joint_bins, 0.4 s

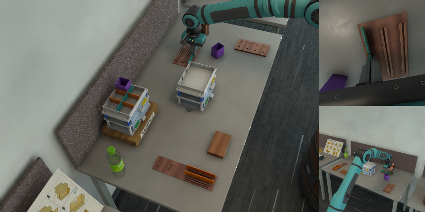R joints -18 38 76 0 66 88, 937 288 669, -1 0 -100, 94 35 -1, 1. Camera 94 1246 1860, 48 -39 -78, -70 -71 -8

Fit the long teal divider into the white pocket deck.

120 121 115 128 148 136 0
